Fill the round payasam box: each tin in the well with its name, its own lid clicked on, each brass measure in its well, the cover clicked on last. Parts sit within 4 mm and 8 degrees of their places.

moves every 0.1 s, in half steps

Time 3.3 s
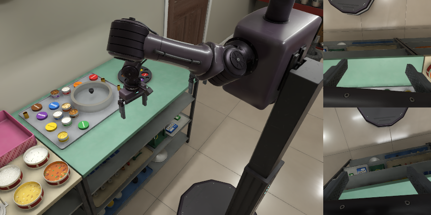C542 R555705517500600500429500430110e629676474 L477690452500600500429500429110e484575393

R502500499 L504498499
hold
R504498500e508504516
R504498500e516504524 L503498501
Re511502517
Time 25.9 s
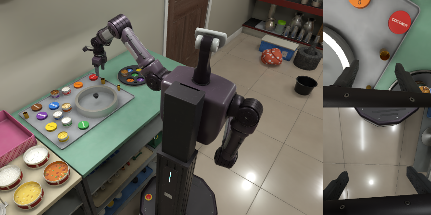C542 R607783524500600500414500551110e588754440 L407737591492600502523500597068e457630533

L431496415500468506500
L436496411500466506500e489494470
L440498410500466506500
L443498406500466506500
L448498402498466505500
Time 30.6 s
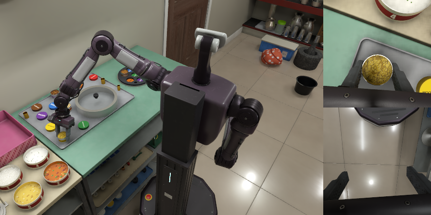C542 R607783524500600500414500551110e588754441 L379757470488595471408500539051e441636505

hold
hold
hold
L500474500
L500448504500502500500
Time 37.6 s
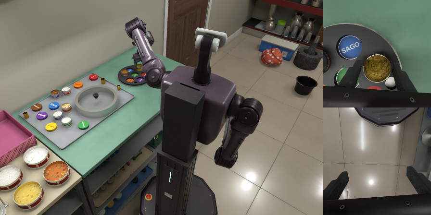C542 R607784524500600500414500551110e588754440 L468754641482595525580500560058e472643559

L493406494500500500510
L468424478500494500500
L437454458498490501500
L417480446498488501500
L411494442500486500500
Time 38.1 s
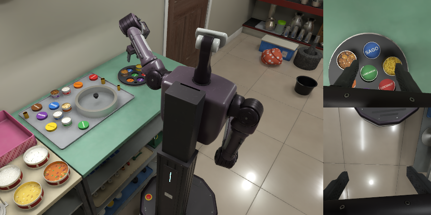C542 R607783524500600500414500551110e588754440 L456736633480595523576500565068e465635548

L410498438501484502500
L410496438501484502500
L409496441500486500500
L409498441500486500500
L408498439500486500500
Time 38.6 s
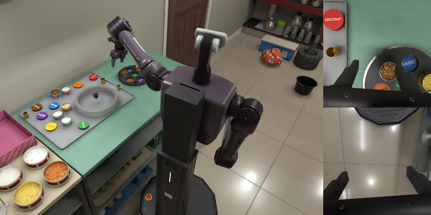C542 R607783524500600500414500551110e588754440 L431736617477595521566499575068e454634535

L410498438498486501500
L411498440498486501500
L411498440501484502500
L409496441501484502500
L409496441500486500500
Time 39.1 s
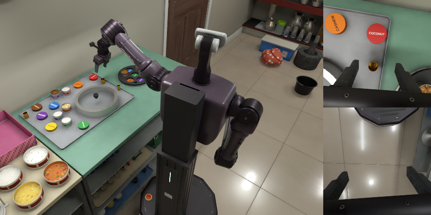C542 R607783524500600500414500551110e588754441 L405736601474595517554500584068e449633526

L411498440500486500500
L411498440501486502500
L411498440500486500500
L411498440500486500500
L411498440501486502500
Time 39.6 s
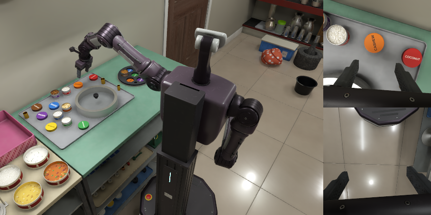C542 R607783524500600500414500551110e588754441 L380736584473595513543500590068e445636521

L411498440501484502500
L410496438500484500500
L411498440500486500500
L409498441500486500500
L411500442500486500500
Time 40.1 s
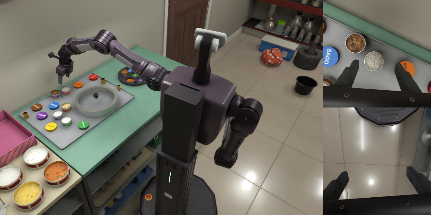C542 R607783524500600500414500551110e588754441 L355736568471595509529500596068e439645521

L424516446501488502500
L440532456501490502500
L467538476
L491536493
L501520497
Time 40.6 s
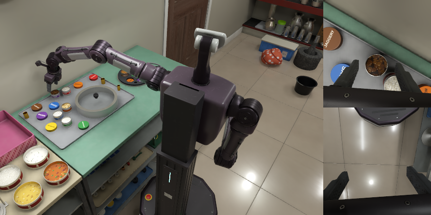C542 R607783524500600500414500551110e588754441 L341744559471595507523499597068e434658522

L502504499
hold
hold
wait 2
L503498497
hold
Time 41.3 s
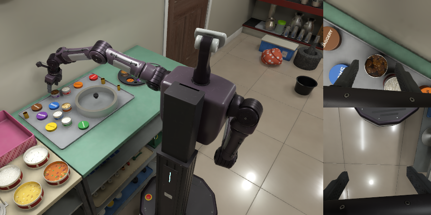C542 R607783524500600500414500551110e588754441 L342745560470595507523500597068e434658522

L502498495
hold
hold
hold
L504520499
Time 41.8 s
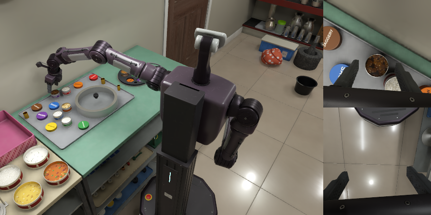C542 R607783524500600500414500551110e588754441 L342746559470595507522500597068e434658522

L504542499
L501552497
L500546496498498501476
L503528497
L503508497
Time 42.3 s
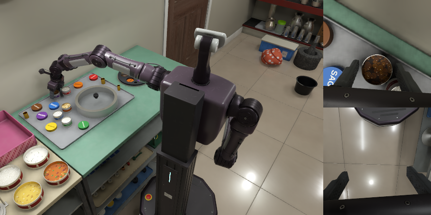C542 R607783524500600500414500551110e588754441 L342757559470595506522500598068e432665524

L500498496
hold
hold
hold
hold
hold
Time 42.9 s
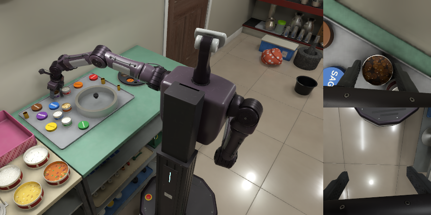C542 R607783524500600500414500551110e588754441 L342757559470595506522501598054e432665524

hold
hold
L501474497
L504450499502500499492
L517426500502502499500
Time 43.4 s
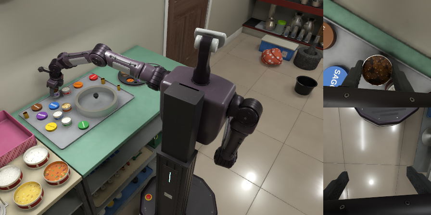C542 R607783524500600500414500551110e588754441 L342754559470595506522500598051e433662523

L535418508500504500500
L562434521500506500500
L588462533500510500500
L597484536500512500500
L599494535501512497500
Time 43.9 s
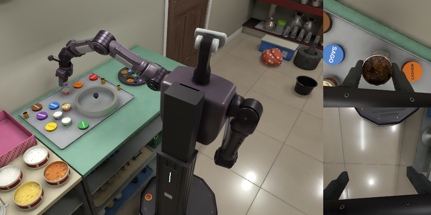C542 R607784524500600500414500551110e588754441 L357738565470595508528500596051e440642517

L599500535501512497500
L597500536500510500500
L599498535500510500500
L599498535500512500500
L599498535500512500500
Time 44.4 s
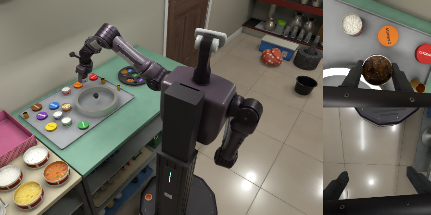C542 R607783524500600500414500551110e588754441 L387739577471595512539500592051e446633514

L599498535499512498500
L600498537501512497500
L599498535502510499500
L599496535500510500500
L599498535500512500500
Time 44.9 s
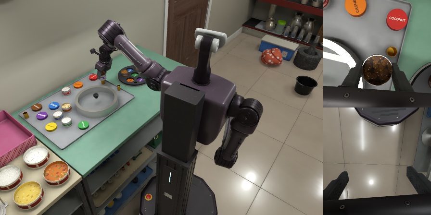C542 R607783524500600500414500551110e588754441 L415738588473595515549500587051e449629516

L599500535500512500500
L599498535500512500500e510500531
L599498535499512498500e511500534
L599498535501512497500e511506539
L597498536502512499500
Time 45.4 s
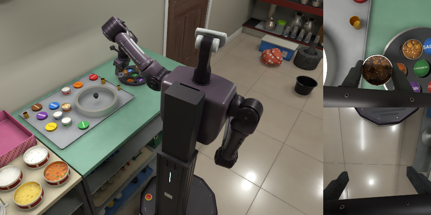C542 R607783524500600500414500551110e588754440 L440739597475595517558500582051e452629524

L599498535500510500500
L599502535500510500500
L595510534500512500500
L579532528500510500500
L558554518501506497500
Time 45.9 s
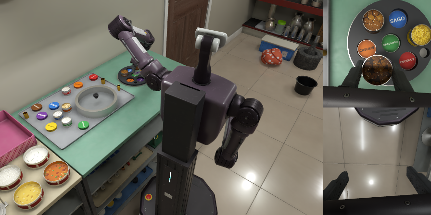C542 R608783524500600500414500551110e588754440 L468742608476595520567501575051e456634539

L531554509501504497500e512528543
L511540502502502499500
L503518497
hold
L501498497
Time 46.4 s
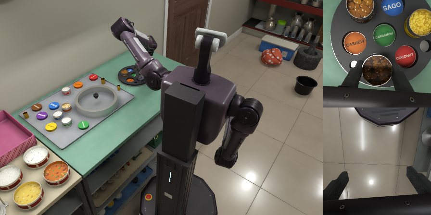C542 R607783524500600500414500551110e588754440 L472752610477595521568500574051e458639545

L501498497
hold
L499502498
L499506498
L499506498
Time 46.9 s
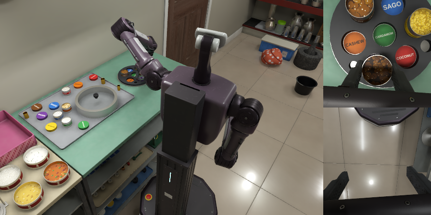C542 R607783524500600500414500551110e588754440 L472753610477595521568500574051e458639546

L499506498
L501514497
L501520497
L499516498
L501508497500500500510
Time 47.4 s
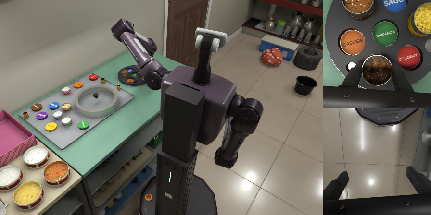C542 R607783524500600500414500551110e588754440 L472757610477595521568500574051e457642548

L501502497500500500507
hold
hold
hold
hold
hold
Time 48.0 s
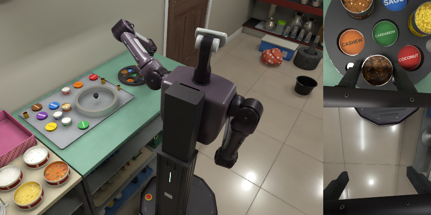C542 R607783524500600500414500551110e588754440 L472758610477595521568500574058e458642548

hold
L501472497
L501444497
L497418493
L489406487500500500510
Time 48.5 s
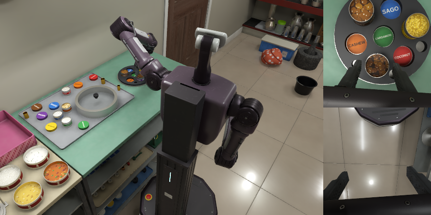C542 R607783524500600500414500551110e588754440 L472745610478595521568500573058e457637543

L462424467497498499500e487460439
L434452446496496495500e478470427
L417478435495496493500e471484423
L414494432494496496500e459504426
L413500430494496496500e464508428
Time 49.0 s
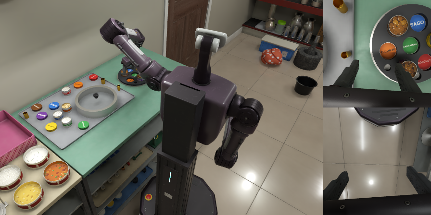C542 R607783524500600500414500551110e588754440 L452736594481597517565500576068e450631522

L415500430494496496500e468512427
L415496430494496496500e468518427
L415498430496496495500e474520431
L413500430496494495500e479522435
L413498430493494494500e489514444
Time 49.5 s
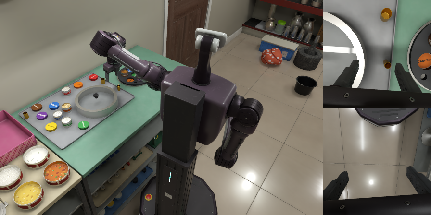C542 R607784524500600500414500551110e588754441 L428736575486598512562500578068e442635501

L413498430493496494500
L415498430496496495500
L415498430496496495500
L413498430496496495500
L414498432496496495500
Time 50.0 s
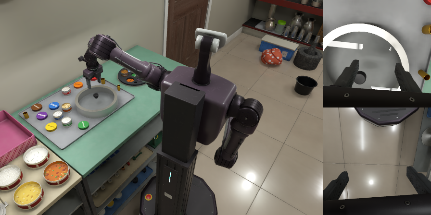C542 R607783524500600500414500551110e588754441 L404736556492599507559500581068e443635491

L416498432496496495500
L415498430496496495500
L415498430494496496500
L414498432493496494500
L417502433495496493500
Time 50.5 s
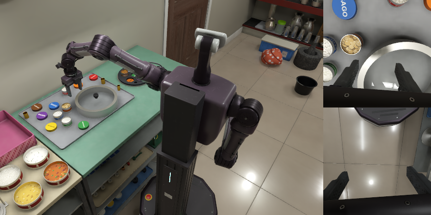C542 R607783524500600500414500551110e588754441 L380736538498600502556500583068e442636494

L424516437496496495500
L437532447497496497500
L462540467
L484540487
L499522496
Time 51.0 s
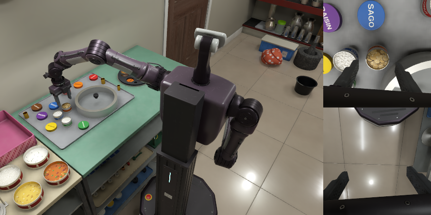C542 R607783524500600500414500551110e588754441 L368746528500600500554500584068e436645499

hold
L502498499
hold
L501504497
L502520499
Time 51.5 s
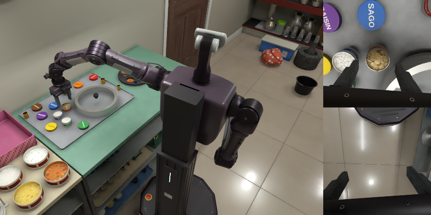C542 R607783524500600500414500551110e588754441 L368747528500600500554500584068e436645499

L502538499
L502548499
L501546497500500500476
L501530497
L501510497
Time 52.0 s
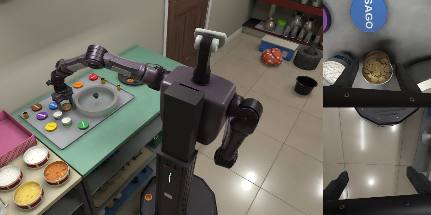C542 R607783524500600500414500551110e588754441 L368757528500600500554500584068e433651499

hold
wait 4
L501498497500500500492
hold
hold
L502474499
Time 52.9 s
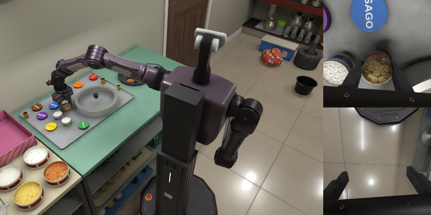C542 R607783524500600500414500551110e588754441 L369757528500600500554500584051e433651499

L504448500
L514426508
L529414521
L547418538
L561436554
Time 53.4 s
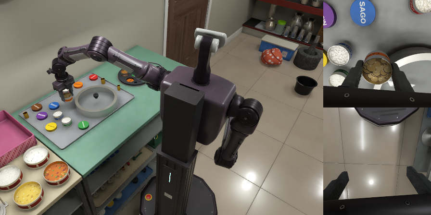C542 R607783524500600500414500551110e588754441 L373740532500600500554501584051e439639498

L571458563
L577476567
L580488568
L580494568
L580496568e495504510
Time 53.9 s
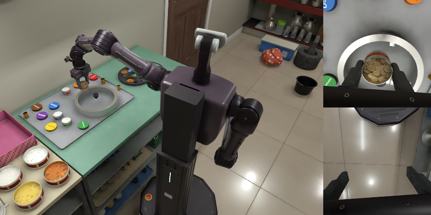C542 R607783524500600500414500551110e588754441 L395732553500600499554501584051e444633499

L580498570e493508515
L580500570
L580500568
L580498570
L580496568502500499500
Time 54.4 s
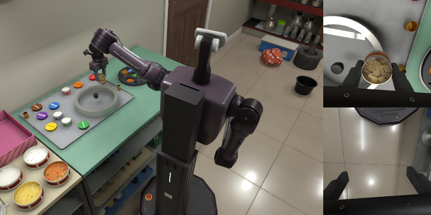C542 R607783524500600500414500551110e588754441 L417732573500600499554501584051e443635506

L580498568
L580498568
L580498568
L580498570
L580504568
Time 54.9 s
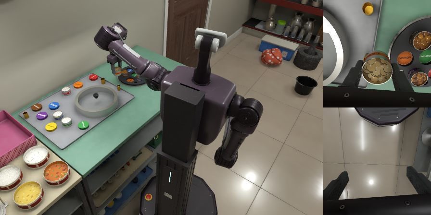C542 R607783524500600500414500551110e588754441 L439732593500600500554500584051e443639521

L576512565
L565534557
L551552543
L530552523
L511540506
